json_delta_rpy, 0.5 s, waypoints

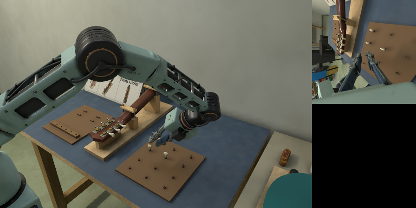R 524 -110 105, -7 67 -74, 57 -58 -58, 19. Base. Camera -5 -602 672, 64 59 -50, 67 -74 -2

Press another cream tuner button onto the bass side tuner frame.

{"arm": {"position": {"x": 21.8, "y": -30.9, "z": -15.9}, "rotation": {"roll": -6.0, "pitch": -21.7, "yaw": 27.2}}}
